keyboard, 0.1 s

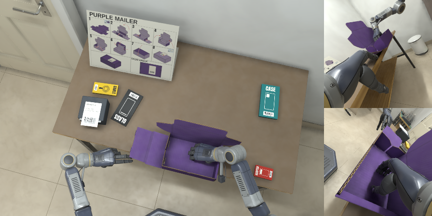R 162 1482 246, 0 100 0, -97 0 25, 47, tips 15 16 125, 21 78 125, 4 78 125, -13 78 122, -27 80 110. L -202 1497 239, 54 83 9, -82 55 -13, 96, tips 15 12 123, 23 -105 125, 7 -106 125, -10 -40 66, -21 -39 60. Base. Camera 2279, -1 95 32, 100 1 0

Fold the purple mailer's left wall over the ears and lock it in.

R> x1 L> d7 r17 w1 e3 j2
